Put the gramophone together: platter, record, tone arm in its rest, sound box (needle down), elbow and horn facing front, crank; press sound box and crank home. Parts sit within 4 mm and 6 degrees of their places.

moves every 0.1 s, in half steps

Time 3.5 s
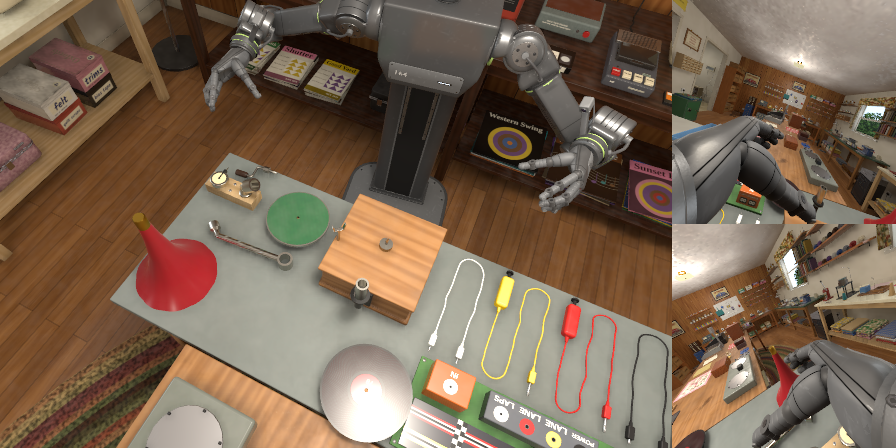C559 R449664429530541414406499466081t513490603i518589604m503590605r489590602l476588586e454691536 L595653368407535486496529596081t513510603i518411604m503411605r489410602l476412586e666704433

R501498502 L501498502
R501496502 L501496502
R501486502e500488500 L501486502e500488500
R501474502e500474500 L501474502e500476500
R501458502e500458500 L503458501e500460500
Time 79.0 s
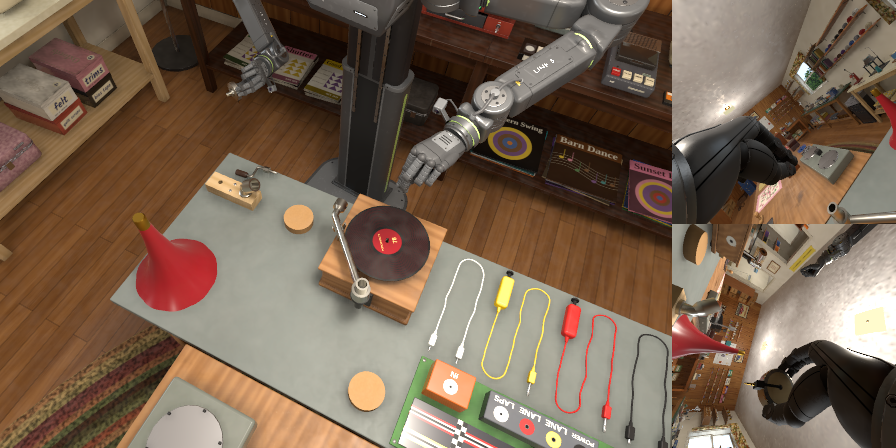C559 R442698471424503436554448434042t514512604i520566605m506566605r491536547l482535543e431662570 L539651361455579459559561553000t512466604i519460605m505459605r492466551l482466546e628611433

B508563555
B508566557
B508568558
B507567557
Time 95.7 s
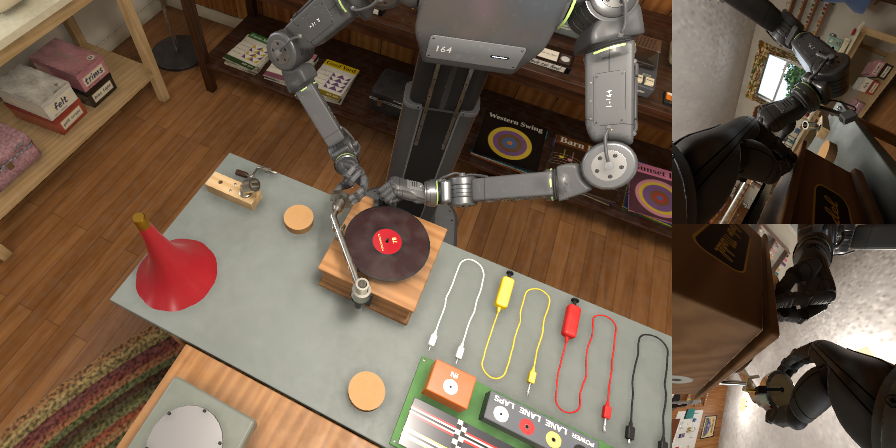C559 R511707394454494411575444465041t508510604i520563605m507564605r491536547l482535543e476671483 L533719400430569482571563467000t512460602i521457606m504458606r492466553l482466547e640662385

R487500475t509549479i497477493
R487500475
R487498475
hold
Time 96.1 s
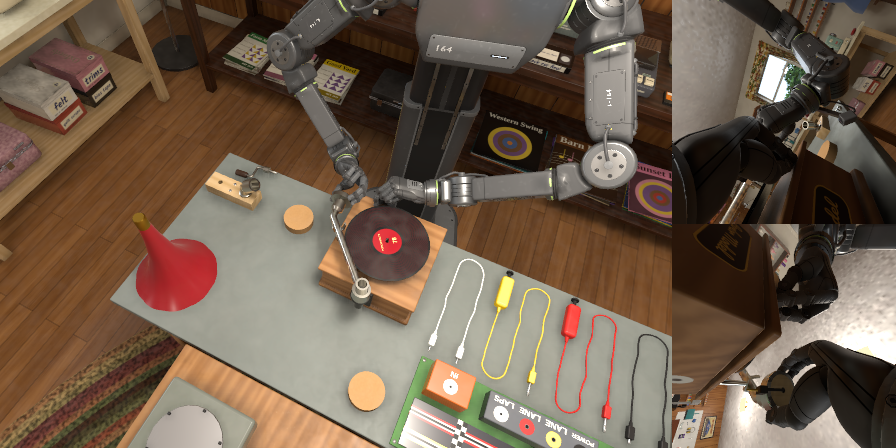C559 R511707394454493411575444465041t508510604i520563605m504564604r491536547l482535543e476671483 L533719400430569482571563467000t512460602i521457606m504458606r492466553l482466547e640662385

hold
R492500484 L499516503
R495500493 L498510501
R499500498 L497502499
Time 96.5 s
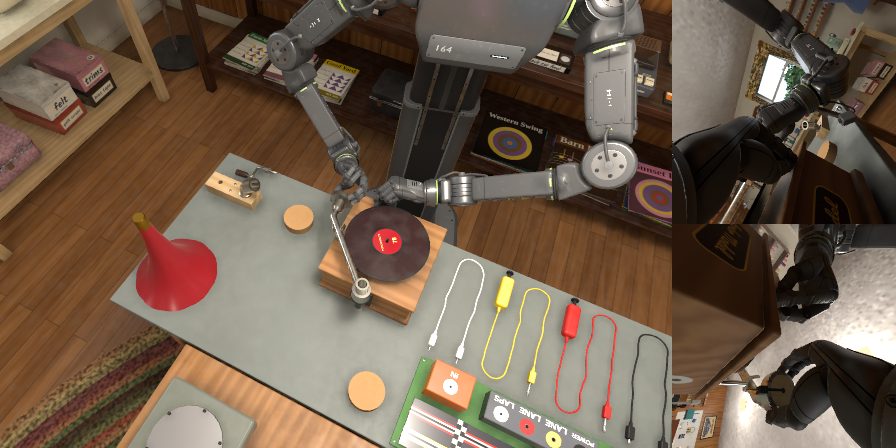C559 R511707394454493411575444465041t508510604i520563604m505564604r491536547l482535543e476671483 L533719400430570482571562467000t512460602i521457606m504459606r492466553l482466547e640662385

R503500503500502500500 L499494496
R508500504500504500500 L506484498
R513500506 L516476498t501497500m501505497
R515498507500506500500 L524466502
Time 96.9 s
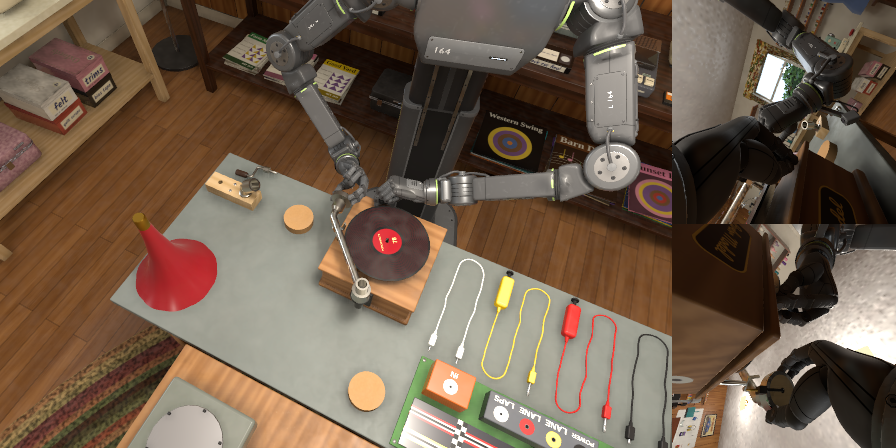C559 R511707394453493412575444465041t508510604i520563605m505564605r491536547l482535543e477671483 L533718400432571483572561467000t513462603i521460605m504460606r492466553l482466547e642661385

R516498509 L528466507t501497499i498502499m500502498
R512498509 L522474507t500499500i499500500m499500499r500500501l500501501
L513484506i499501500
Lt501493497i498504498m500504497
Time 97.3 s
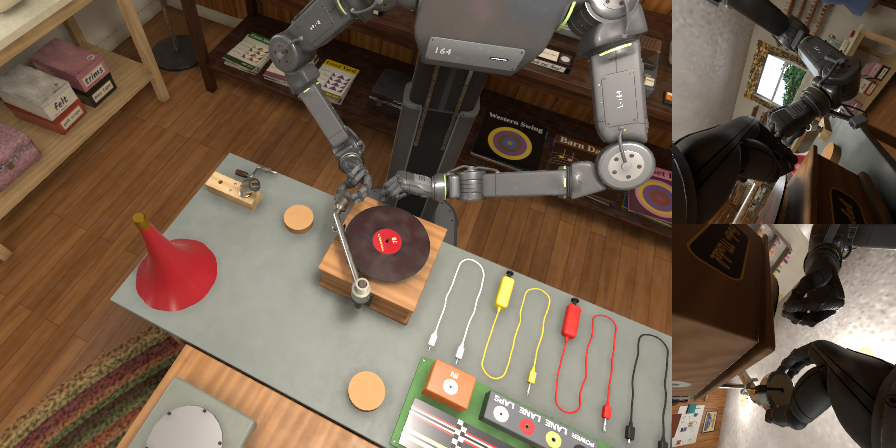C559 R513707395451494413574444463041t509510604i520563605m505564605r491536547l482535543e478672484 L537713400432571483572561467000t513462603i520458605m505459605r492466553l482467548e647660385

Lt501493497i498505498r500500499
Lt501494498m500504498r500500498l500500498
Lt500500501i499503499m500501499l501500498
Lt500501500i499503499m499501500r500500498
Li500502499m499500499r500499499l500499499
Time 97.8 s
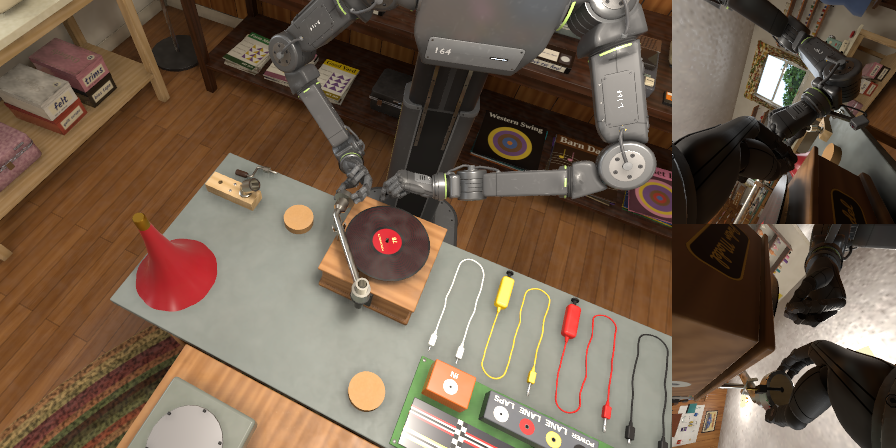C559 R513707395451494413574444463041t509511604i520563605m505564605r491536547l482535543e478672484 L537713400432571483572561467000t513461603i521457606m505458606r492466551l483467546e647660385

Lt500502499m499500499l500499500
Lt501500499m499501499
hold
L501500504m500501500
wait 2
R499500503
R494502500 Lt500501500
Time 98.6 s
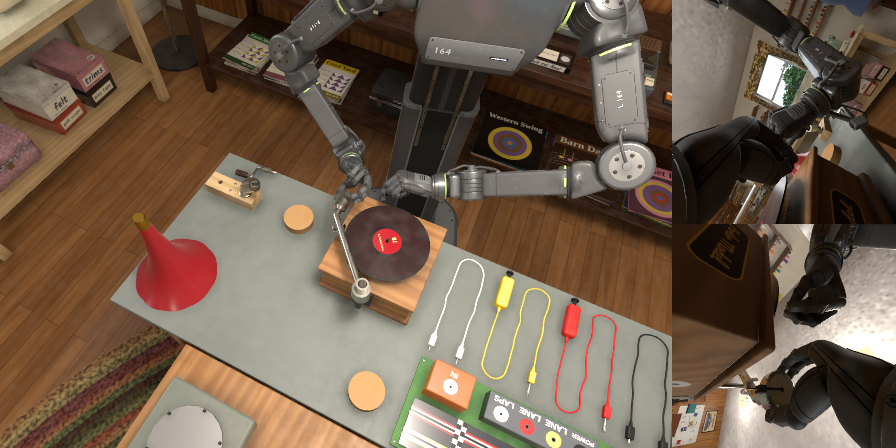C559 R513707395451494413574444463041t509511604i520563605m505564605r491536547l482535543e478672484 L537713400432571483572561467000t513461602i521457605m504459605r492465551l482466546e647660385

hold
hold
hold
hold
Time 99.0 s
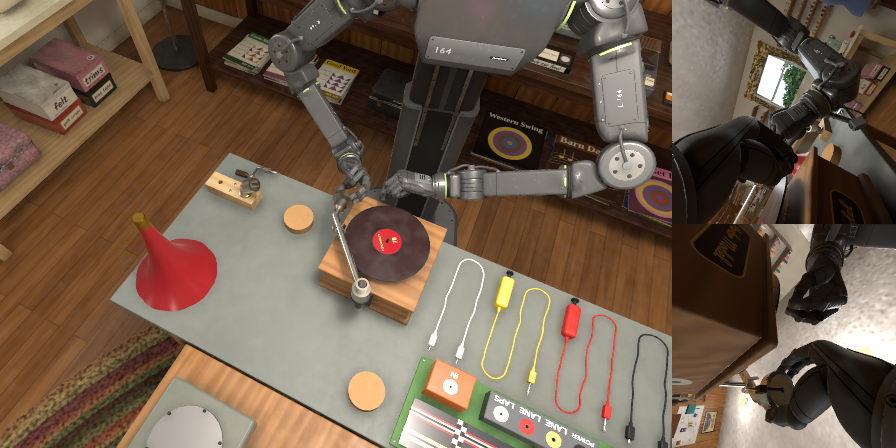C559 R512707395452493413574444463041t509511604i520563605m505564605r491536547l482535543e478672484 L537713401432571483572561467000t513462602i521458605m504459605r492465551l482466546e647660385

Rt503527494i499488497m500487496
Rt499500500i500499500m500499500
Rt500499500i500501500m500501500
Rt500499500i499502500m500501500
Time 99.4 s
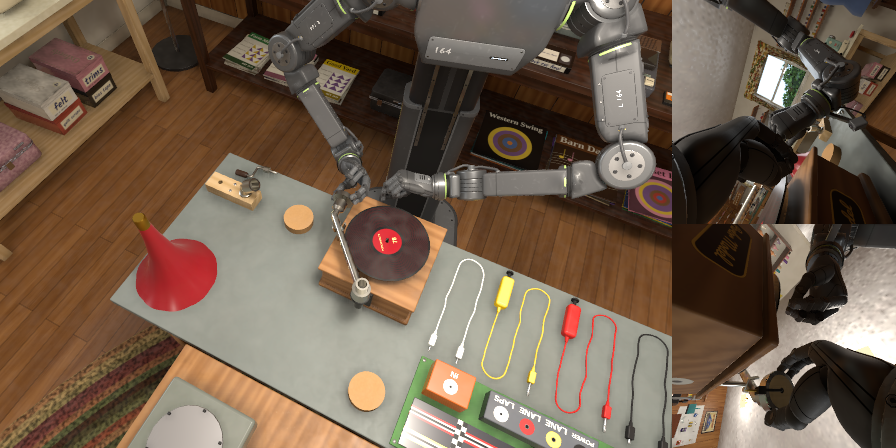C559 R512707395452493413574444463045t508508604i521565605m505566605r491536547l482535543e478672484 L537713401432571483572561467000t513462602i521458605m504459605r492465551l482466546e647660385

Rt501499500i500502500m500502500
Rt501499500i500503500m500502500
Rt502493499i500508500m500508500r500500502l500499503
Rt503496500i499508500m500508500r500499503l500499502
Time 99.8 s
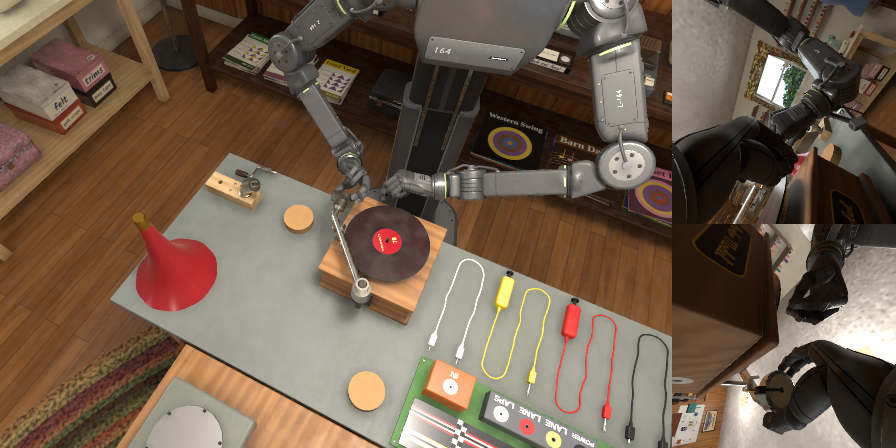C559 R512707395451494413574444463054t510504604i521571605m505571605r492536548l482535544e478672484 L537713401432571483572561467000t513462602i521458605m504459605r492465551l482466546e647660385

Rt503498500i499505500m500505500r500498506l501498505
Rt502502500i499500500m501500500l500499502
R509500514t501503500r500500503l501498503
R520500533m500499500r500500503l500499502e515502529
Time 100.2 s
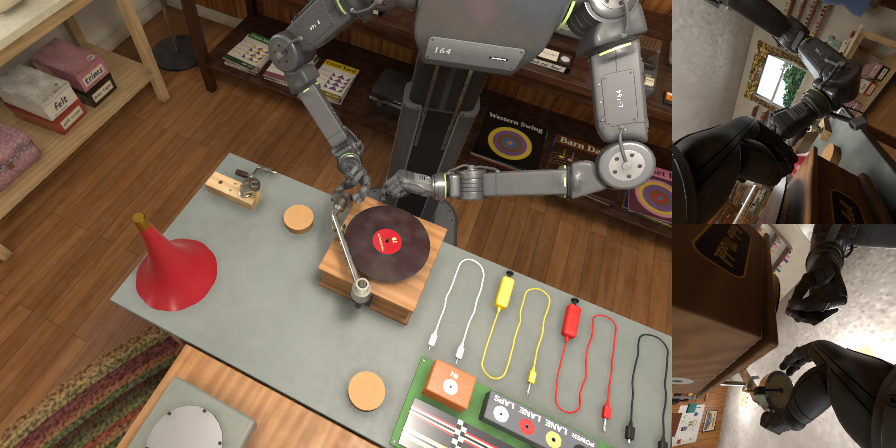C559 R512707396451494413574444463055t512505604i520573605m506573605r492534553l482533548e478672484 L537713401432571483572561467000t513462602i521458605m504459605r492465551l482466546e647660385

R532502552r500500502e524502544
R536504566r500500502l500500501e530502553
R534502560l500500501e524500544
R523502541e516500528
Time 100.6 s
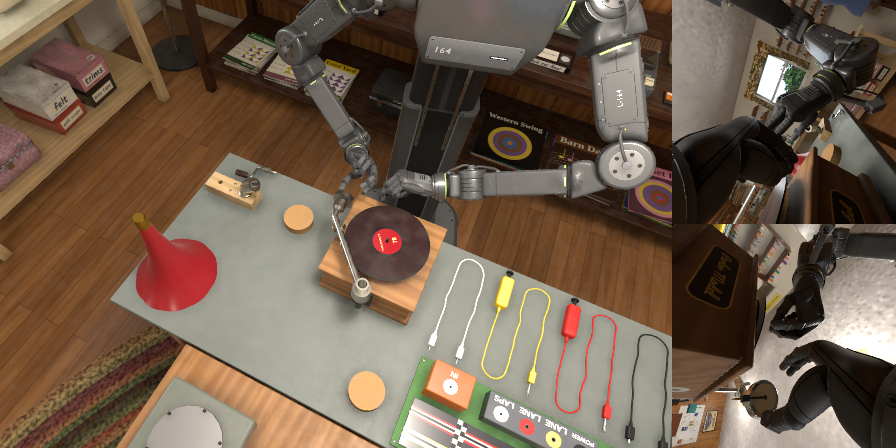C559 R517708404451494413574444463055t512506604i519572605m505573605r492534555l482532549e481672491 L537713401432571483572561467000t513462602i521458605m504459605r492465551l482466546e647660385

hold
Lt501500500
hold
Lm500501499
hold
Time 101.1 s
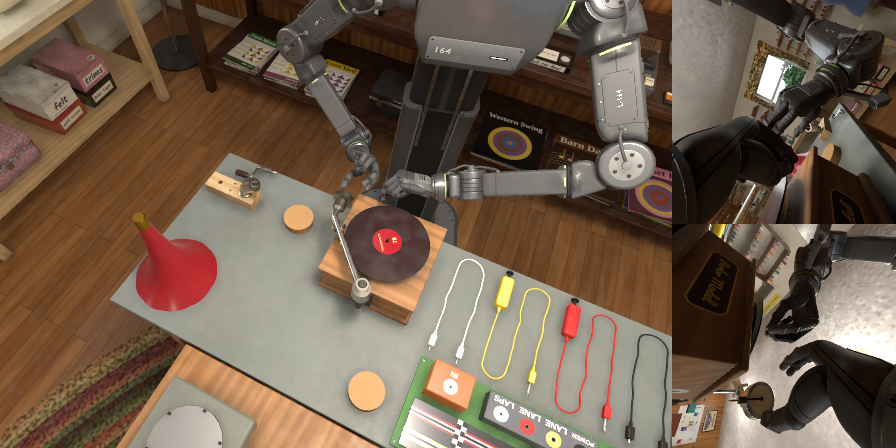C559 R518708406451494413574444463054t512506604i519572605m505573605r492534555l482532550e482672493 L537713401432571483572561467000t513462602i521458605m504459605r492465551l482466546e647660385

R503490509503504501500t500501500i500499500m500499500 L511488500500496500500
R505474520506510504500 L525468498503486501500
R495458523511520507500 L547450488507476502500e564488513
R476444517516530509500m500499500 L571436473510466503500e582470511
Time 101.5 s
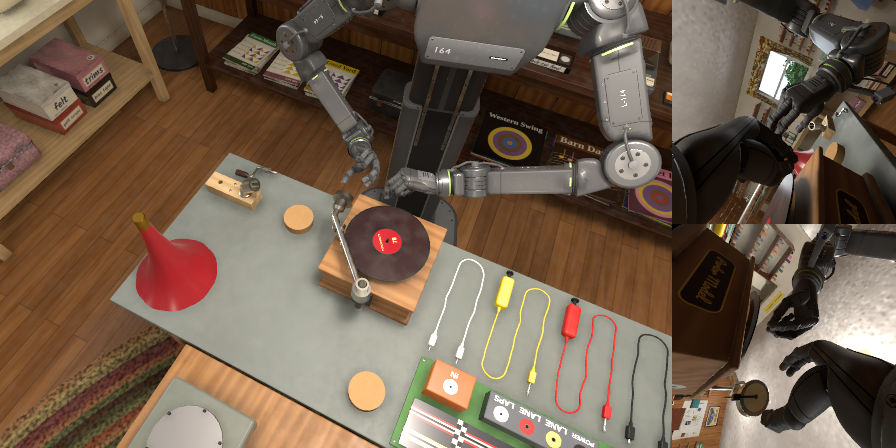C559 R518705408448495415573446458053t512506604i519572605m505572605r492534555l482532550e482670495 L539709400432571480573562471000t513462602i521458605m504459605r492465551l482466546e652660387

R451438500519538510500 L589434458512460504500e593456511
R431440484520544508500 L601440443512456504500e600454519
R414446473520548503500 L606448434512454504500e603454531
R404454470519550500500 L609456429512454504500e601456540
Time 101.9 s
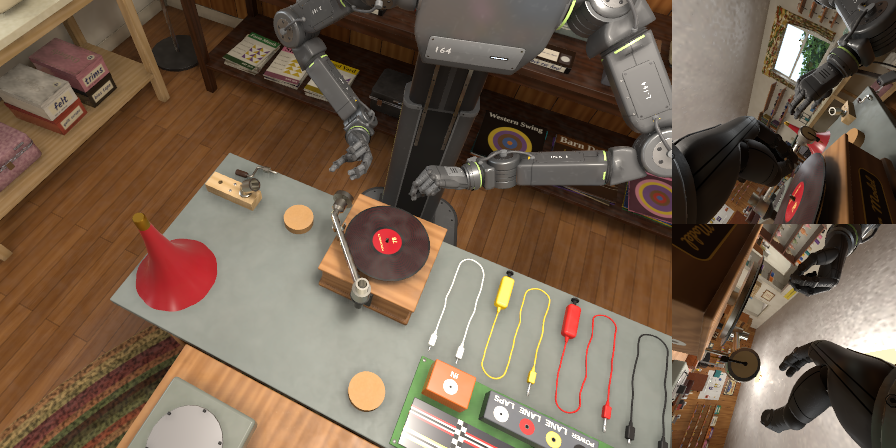C559 R508696407431501428564454438053t512507604i519572605m505572605r492534555l482532550e480666501 L554700392437571470576564492000t513462602i521458605m504459605r492465551l482466546e666653389

R400462470517550494500 L612462426513454506500e595456547
R397472473516550490500 L612470426513454506500m501501500
R400480476514548485500 L613474425513454506500
R402490482512548481500 L613478425512452504500
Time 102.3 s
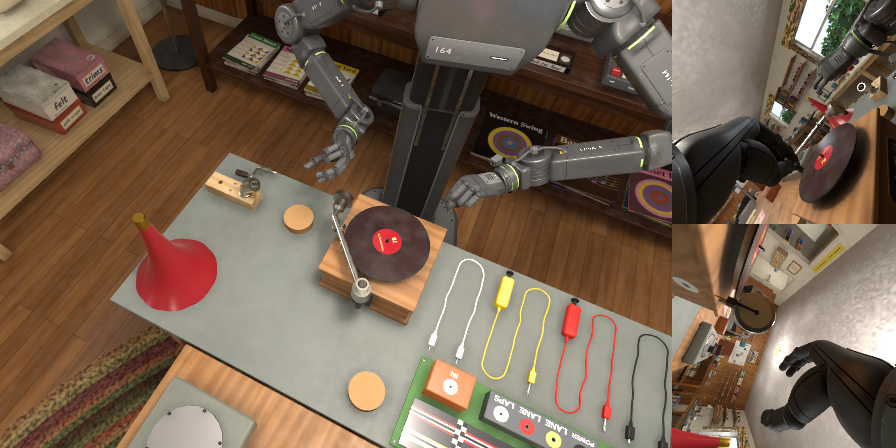C559 R492692402415510449543459420053t512507604i519572605m505572605r492534555l482532550e481666502 L571695380443572460574566515000t513462602i521458605m505459605r492465551l482466546e681646397

R409500488510546475500 L613482425512452504500
R413508495511544471500 L616486427512452504500e559456551
R420516503509542467500e540530505 L617490428511454507500e551454548
R427522509511540464500e545530507 L617492428511454507500
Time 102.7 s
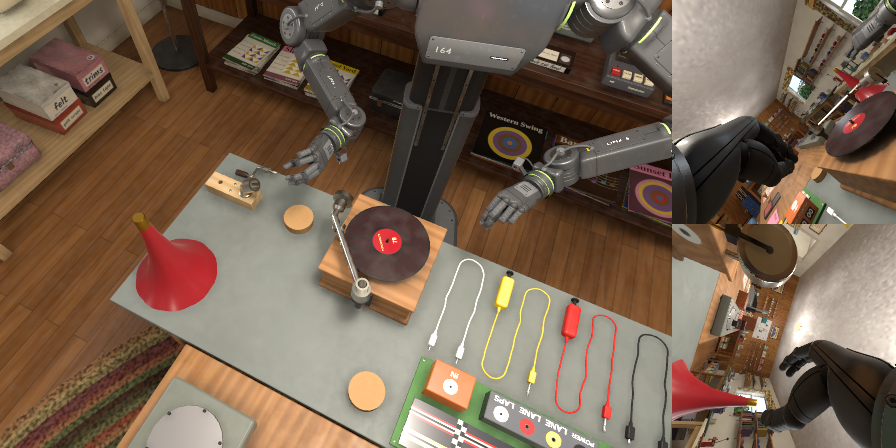C559 R479692401408522468521460411053t512507604i519572605m505572605r492534555l482532550e484669501 L587693370451574453567566535000t514462602i521458605m505459605r492465551l482466546e691639405

R436530517510538462500e540526505 L616494431513454506500
R442534521511536460500e526518501 L616496433513452506500
R447540525510532458500 L615496435513452506500m499501500
R453542529512530455500e527514503 L614496438512452504500
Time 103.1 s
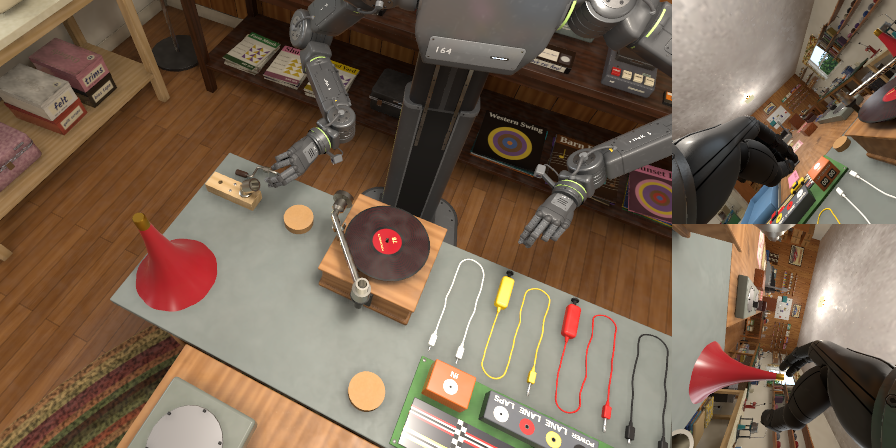C559 R468698404411544491492464407053t512507604i519572605m505572605r492534555l482532550e489672502 L608692357462576447551565557000t514462602i521458605m505459605r492465551l482466546e697633412

R458546532512528455500e532516508 L603494444512458504500
R463550534511526454500 L588492454510464503500
R468552535513524453500 L564492466508472504500
R470554534513522453500 L539494480
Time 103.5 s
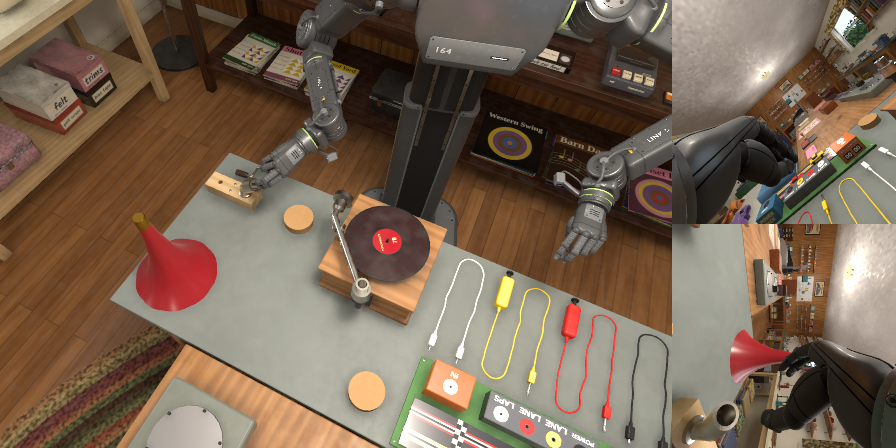C559 R462707410424565506471475407053t512507604i519572605m505572605r492534555l482532550e493674503 L623691349472578445537562569000t513462602i521458605m504459605r492465551l482466546e700629416

R473552531514518455500 L518496491
R476548523512516462500
R483538517509512471500
Li500501500m501501499
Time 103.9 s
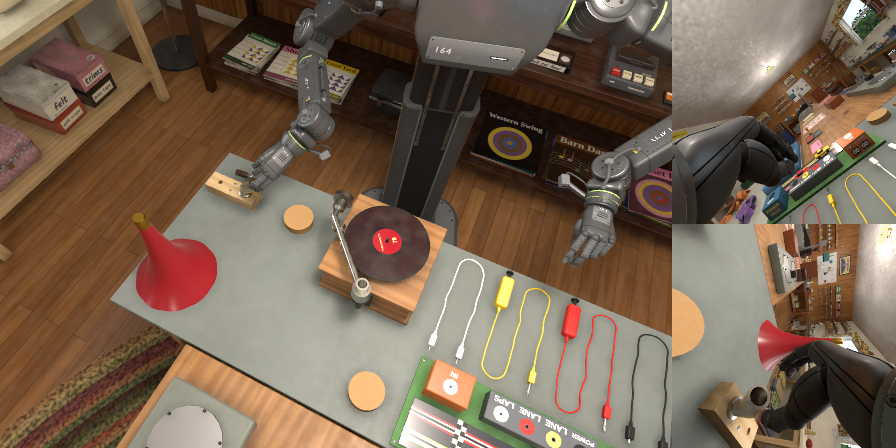C559 R459714414439578516460488409053t512507604i519572605m505572605r492534555l482532550e491673503 L625691348473579445534561571000t513462602i521458605m504459605r492465551l482466546e700628417

hold
R499502503
R499500503499500498500
hold
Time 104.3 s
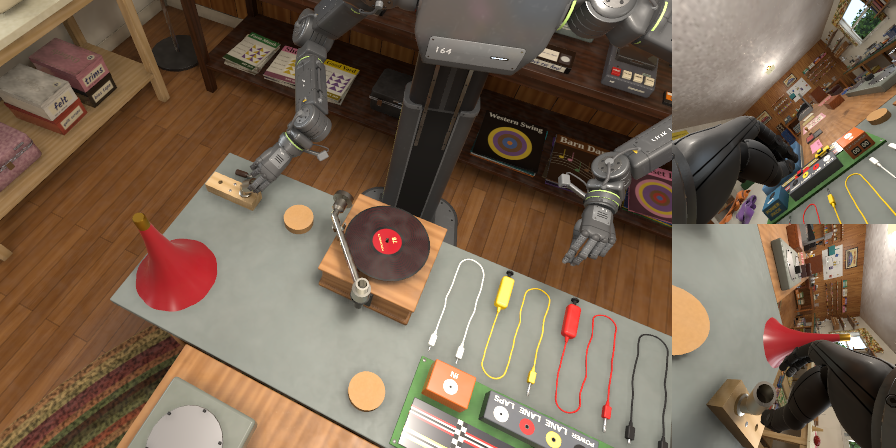C559 R459716414444581519457491410053t512507604i519572605m505572605r492534555l482532550e491673502 L625691348473579445534561571000t514462602i522457606m505459605r492465551l482466546e700628417

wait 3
Lt500501500
hold
R498500501 L498498501
Li499502500
Lm499500500
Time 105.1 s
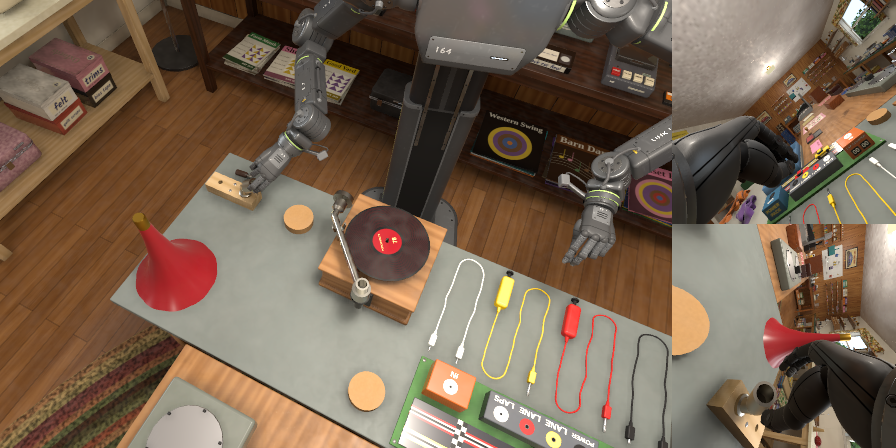C559 R458716414444581519457491410053t512507604i519572605m505572605r492534555l482532550e491673502 L625691348473579445534561571000t514463602i522457606m505460605r492465551l482466546e700629417

hold
hold
R489514506
R480530509
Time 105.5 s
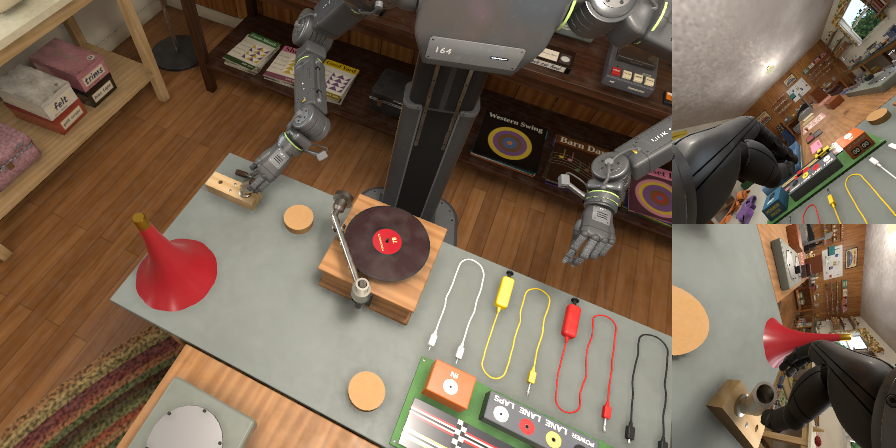C559 R458717414444581519457491410053t512507604i519572605m505572605r492534555l482532550e491673502 L625691348473579445534561571000t513464602i521459605m504460605r492465551l482466546e700629417

R471542513
R467546514
R469542513 Lm501501500
R474536511
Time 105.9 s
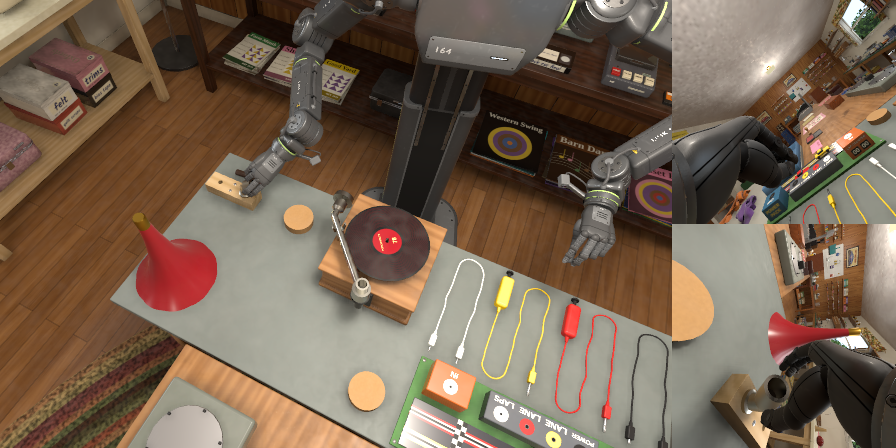C559 R454723416444581519457491410053t512507604i519572605m505572605r492534555l482532550e491673503 L625691348473579445534561571000t513464602i521459605m504460605r492465551l482466546e700629417

R484524508 Lm501501499
hold
hold
hold
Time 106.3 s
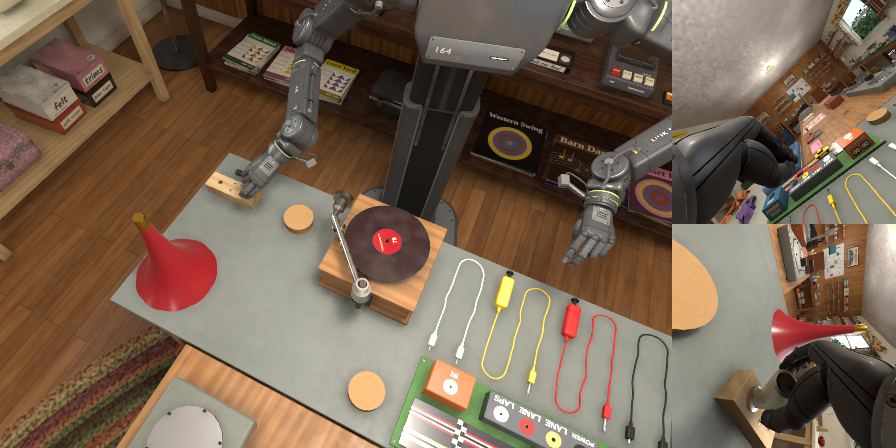C559 R451726417444581519457491410053t512507604i519572605m505572605r492534555l482532550e491673502 L625691348473579445534561571000t514464602i521459605m506460605r492465551l482466546e700629417

Lt500499499
hold
Rt500504500i500497500m500497500 Lm499500500
Rt500506500i500494500m500495500
Rt500506500m500495500
Rt500505500i500495500m500495500
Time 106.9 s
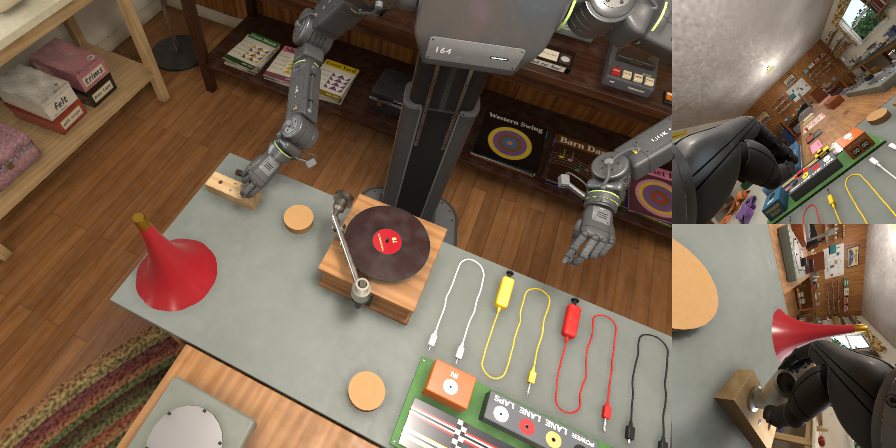C559 R451727417444581519457491410043t512511604i519567605m505568605r492534555l482532550e491673502 L625691348473579445534561571000t513464602i521459605m505460605r492465551l482466546e700629417

Rt500505500i500496500m500495500
Ri500496500m500495500
Rt500504500i500496500m500495500 Lm500501500
Ri500496500m500495500
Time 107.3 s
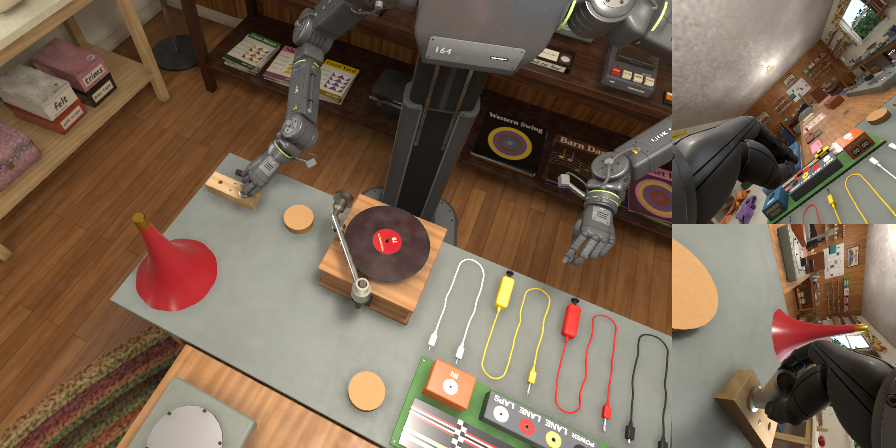C559 R451727417444581519457491410033t513516604i519561605m505562605r492534555l482532550e491673502 L625691348473579445534561571000t513464602i521459605m505460605r492465551l482466546e700629417

Rt500500501i500496500m500498500
Rt500498500i500496500m500500499
Rt500499500i500496500m500501500
Rt501508499i500499500m500496499
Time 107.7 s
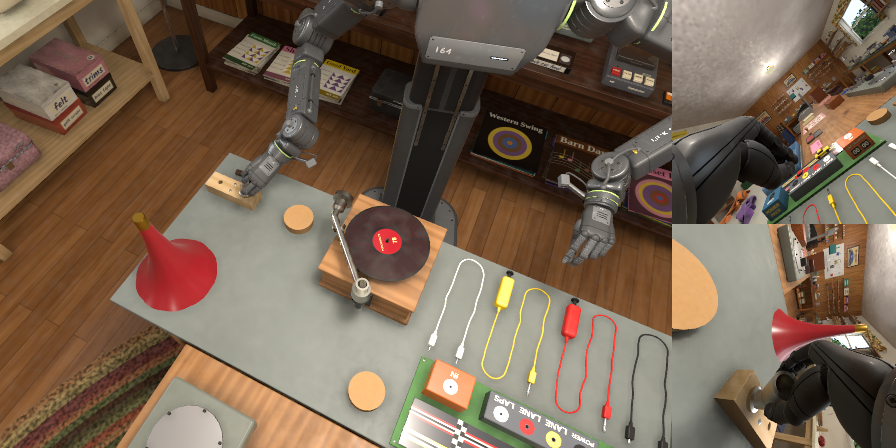C559 R451726417444581519457491410033t512514604i520558605m505561605r492534555l482532550e491673502 L625691348473579445534561571000t513464602i521459605m505460605r492465551l482466546e700629417

Rt502519497i500494499m500491498r500500498l501501499
Rt501519496i499494498l501501498
R499498503t501519495i499491497m500490497r500500497
R501484502t501520495i499490497m500489496l501500498e488490502
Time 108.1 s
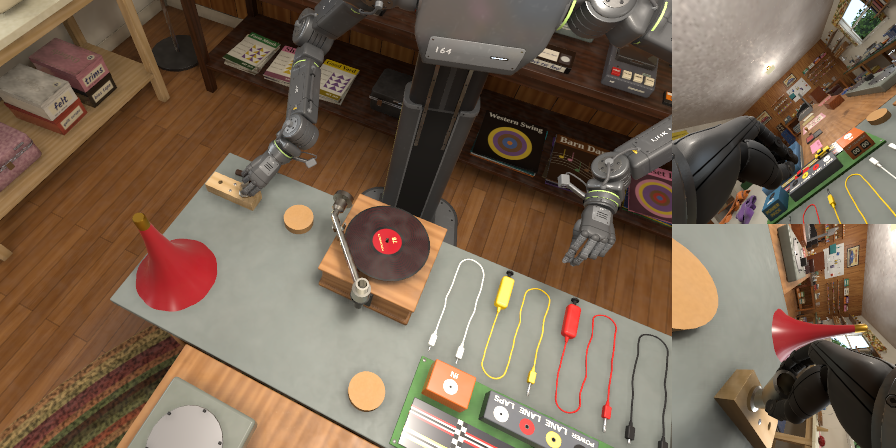C559 R451726417444581519457491410029t513518604i520558605m505560605r492534553l482533548e491673502 L625691348473579445534561571000t513464602i521459605m505460605r492465551l482466546e700629417

R501468502r500500498l500500498
R500452500t501521494i499490497r500500498
R500446500m499489496r500500498l500500498
R500444500t502523493i498489497m499488496r500500498
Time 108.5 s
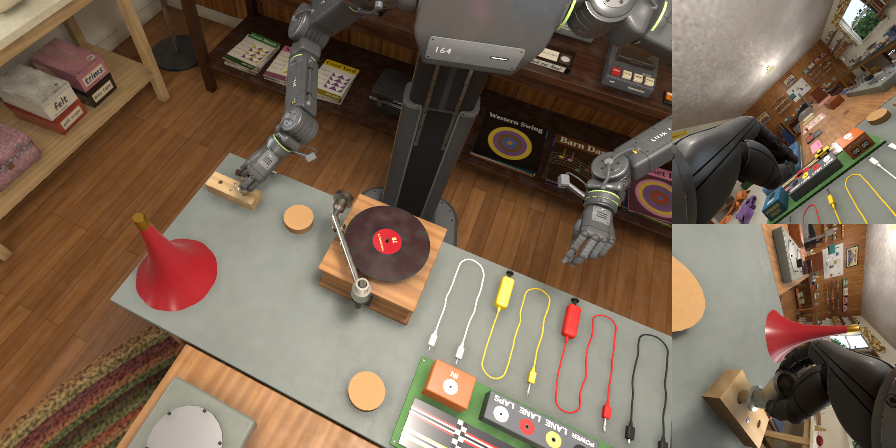C559 R451720417444581519457491410028t513518604i520558605m505559605r492534551l482533545e488671503 L625691348473579445534561571000t513464602i521459605m505460605r492465551l482466546e700628417

R501446502t502526492i498488497m499486495r500500498l500501498
R501462502t502528490i498487496r500500498
Rm500485494r500501498
Rl500501499
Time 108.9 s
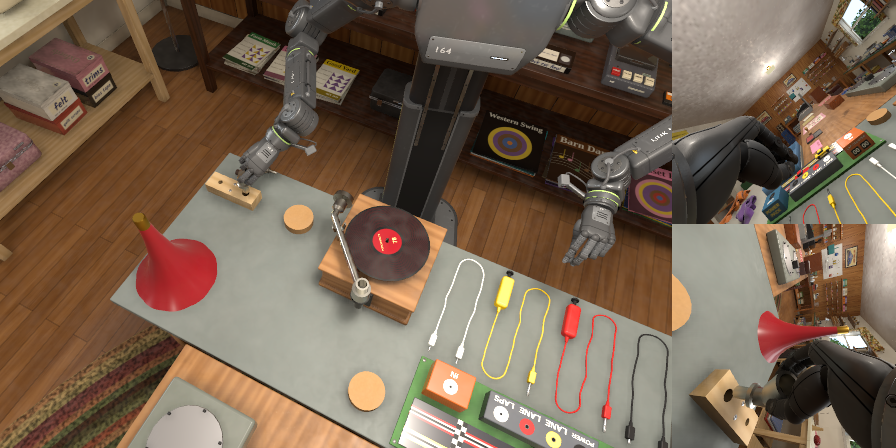C559 R451714417444581518457491410028t513518604i520557605m504560605r492534548l482534544e487669504 L625691348473579445534561571000t513464602i521459605m505460605r492465551l482466546e700628417

R501496502t501527491
hold
Rr500501499
R502496499500498500500
R507490483501492502500
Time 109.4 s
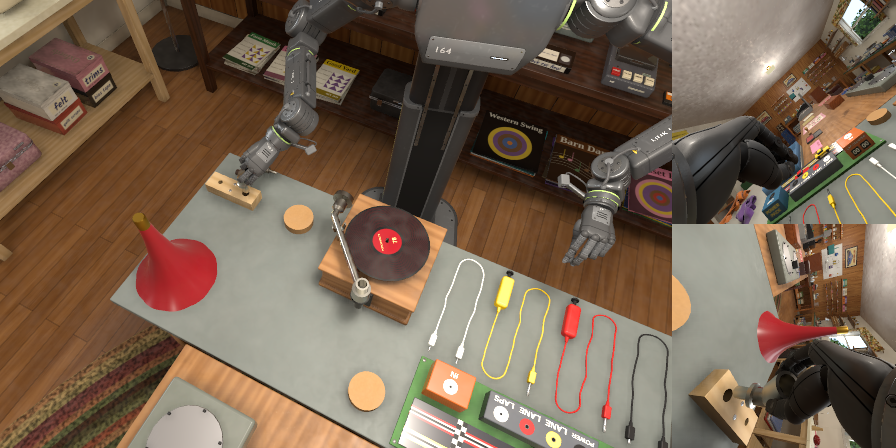C559 R451714417444581518458491410028t513518604i520557605m504559605r492535547l482535543e487669504 L625691348473579445534561571000t513464602i521459605m505460605r492465551l482466546e700628417

R514480461501482502500
R526468429499470503500
R537460406499458503500
R547452388499452503500e440490434
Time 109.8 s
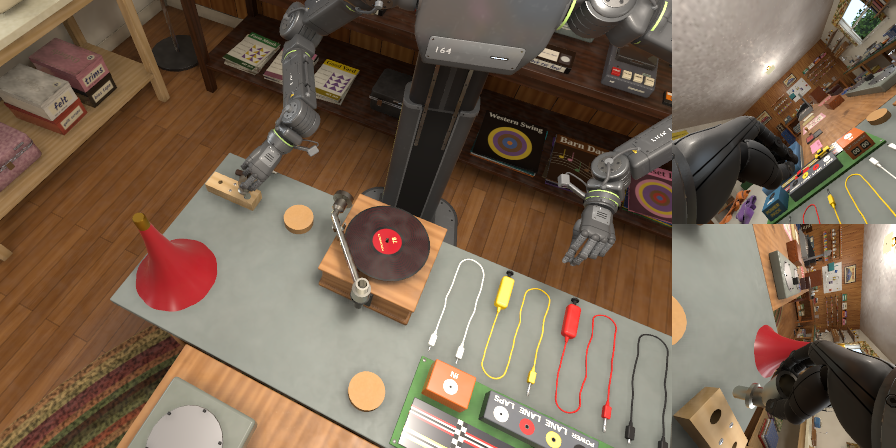C559 R454710408441580511470491405028t513518604i520557605m504559605r492536547l482535543e482668500 L625691348473579445534561571000t513464602i521459605m505460605r492465551l482466546e700628417

R555448380499448504500
R561444378499446504500
R566442381499446504500
R569440384499446503500
